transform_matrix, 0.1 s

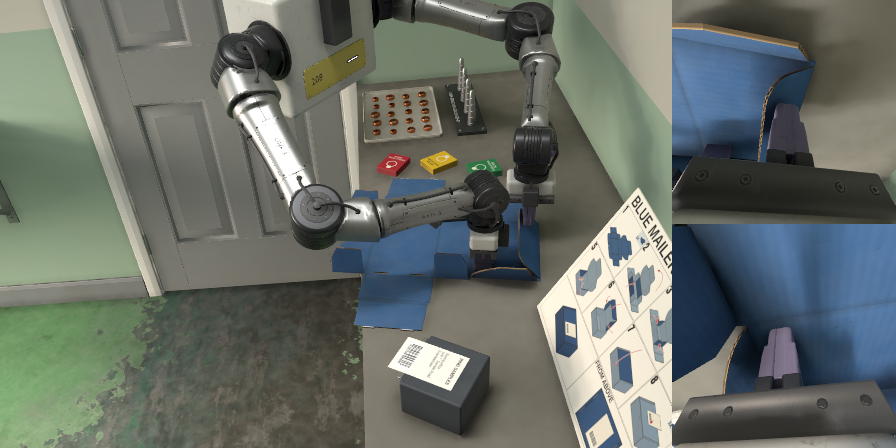R 547 -105 835, 0 0 -100, -49 87 0, 0. L 567 40 874, 1 0 -100, 88 48 1, 0. Base. Camera 1118 -1065 1776, -58 56 -59, 75 66 -11
right matrix: -0.871 -0.491 0.002 0.547 -0.491 0.871 -0.004 -0.105 0.000 -0.004 -1.000 0.835; gripper: 0.000
left matrix: -0.482 0.876 0.010 0.567 0.876 0.482 0.002 0.040 -0.003 0.009 -1.000 0.874; gripper: 0.000
base: 0.000 0.000 0.000

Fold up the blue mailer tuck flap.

right matrix: -0.873 -0.488 0.004 0.547 -0.488 0.873 -0.004 -0.105 -0.002 -0.005 -1.000 0.827
left matrix: -0.481 0.876 0.006 0.579 0.877 0.481 0.002 0.048 -0.001 0.006 -1.000 0.884
